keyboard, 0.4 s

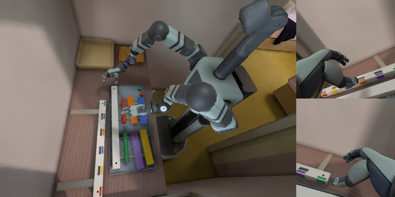R -110 759 556, -15 79 -60, -99 -14 7, 58, tips 13 4 105, 20 74 106, 5 75 105, -8 34 56. L 20 678 323, -46 87 20, 85 36 38, 45, tips 13 -10 104, 20 -68 105, 5 -68 105, -8 -34 56. Base. Camera 1727, 16 84 51, 98 -19 0

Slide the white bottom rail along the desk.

R> a33 f58 s49 i8 q7 L> d5 f63 w8 k11 e6 l5
